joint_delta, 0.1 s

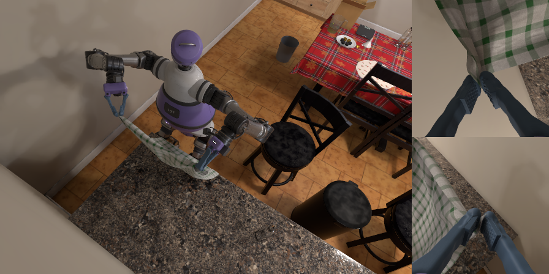R joints 114 19 -67 83 -98 62 29, 559 37 435, 64 65 -40, 71 -71 -1, 2. L joints 127 64 -79 83 90 -79 -83, 559 438 426, 84 -15 -53, -51 18 -84, 2. Torso joints 178. Camera 927 593 1249, -50 -21 -84, -54 84 11

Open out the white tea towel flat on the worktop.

R514507512517515518518498 L511517514518514480508498
